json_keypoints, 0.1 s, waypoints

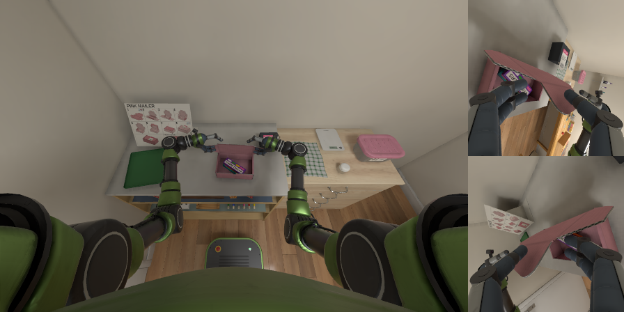R 618 -106 1085, 36 69 -62, -25 -57 -78, 58, tips 0 -38 146, 12 37 147, -12 37 147. L 626 97 1092, 28 -73 -62, 18 -60 78, 57, tips 0 38 145, 12 -37 147, -12 -36 146. Base. Head 0 57. Camera 105 0 1786, 54 0 -84, 0 -100 0
{"right": {"points": [574.4, -189.2, 1160.3, 627.9, -84.0, 1115.8, 608.1, -128.4, 1055.0], "thumb": [0.0, -38.2, 146.0], "index": [11.5, 36.8, 146.8], "middle": [-11.5, 36.7, 146.9]}, "left": {"points": [593.1, 184.6, 1167.1, 633.2, 73.7, 1122.4, 619.2, 119.9, 1062.0], "thumb": [0.0, 37.6, 145.3], "index": [11.5, -37.1, 146.6], "middle": [-11.5, -36.4, 146.2]}, "base": [0.0, 0.0, 0.000], "head": [0.001, 1.000]}

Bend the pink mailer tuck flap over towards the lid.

{"right": {"points": [573.9, -188.6, 1159.8, 627.4, -83.8, 1114.8, 607.9, -127.7, 1054.9], "thumb": [0.0, -38.0, 146.0], "index": [11.5, 35.6, 146.7], "middle": [-11.5, 36.6, 147.0]}, "left": {"points": [574.5, 199.7, 1180.1, 610.8, 90.6, 1128.6, 601.2, 141.6, 1071.5], "thumb": [0.0, 36.9, 145.8], "index": [11.5, -36.2, 146.3], "middle": [-11.5, -36.1, 146.2]}, "base": [0.2, -0.2, -0.001], "head": [0.003, 1.000]}
